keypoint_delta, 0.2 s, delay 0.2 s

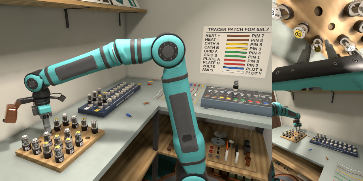R -415 449 800, 0 100 0, 54 0 -84, 42. Base. Camera 514, 0 33 95, 100 2 0

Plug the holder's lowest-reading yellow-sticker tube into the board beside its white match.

R499504500500500500500500500 B500500500
